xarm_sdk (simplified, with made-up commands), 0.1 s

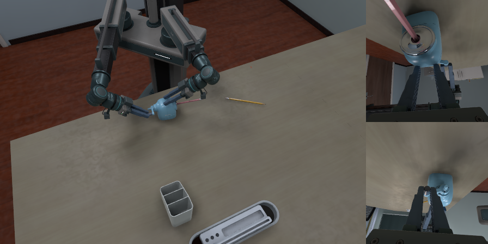R 527 264 85, -44 57 -70, -78 -62 -1, 12. L 431 319 106, 38 -70 -60, 88 47 0, 27. Camera 1070 695 958, -53 -24 -81, -42 91 0
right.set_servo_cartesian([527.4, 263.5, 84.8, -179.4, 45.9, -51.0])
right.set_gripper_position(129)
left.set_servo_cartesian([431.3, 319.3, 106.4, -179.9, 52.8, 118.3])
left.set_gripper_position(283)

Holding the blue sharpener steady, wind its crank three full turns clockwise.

right.set_servo_cartesian([528.4, 265.4, 73.5, -179.5, 42.3, -51.0])
right.set_gripper_position(0)
left.set_servo_cartesian([430.3, 318.1, 102.2, -179.3, 51.7, 118.6])
left.set_gripper_position(271)
